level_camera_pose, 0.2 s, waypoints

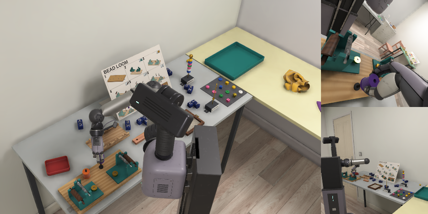R -195 1321 1046, 0 100 0, 8 0 -100, 23, tips 13 21 104, 20 56 105, 5 56 105, -8 36 47. Base. Camera 2210, 4 68 73, 100 -7 0
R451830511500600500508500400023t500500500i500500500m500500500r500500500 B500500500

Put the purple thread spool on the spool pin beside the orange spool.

R451836511500600500508500400008t501511498i499493498m500494498
